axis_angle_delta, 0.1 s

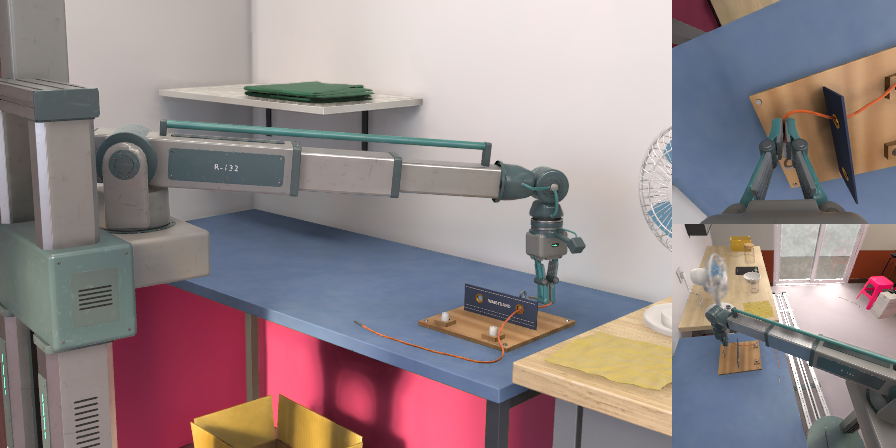R 757 -415 60, -1 -7 -100, -99 13 0, 3. Base. Camera -646 -1676 622, 56 80 -22, 82 -57 0

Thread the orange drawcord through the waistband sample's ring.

position: 0.8 -0.1 -0.1; rotation: 0.25 0.00 0.97 11.4; gripper: 0.0
base: 0.0 0.0 0.0
